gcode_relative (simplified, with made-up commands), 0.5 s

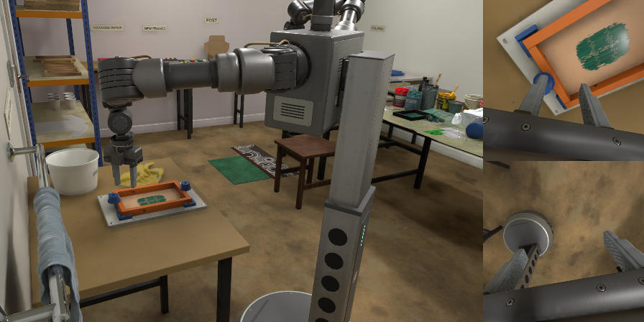R 326 -481 342, 0 0 -100, 0 -100 0, 110. L 520 362 95, -1 0 -100, -96 -27 1, 46. Base. Camera -336 1177 643, 44 -82 -37, -87 -49 4

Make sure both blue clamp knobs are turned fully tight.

T2 G91 G1 X18.4 Y29.5 Z-28.6 A0.7 B-0.1 C51.4 S45.8
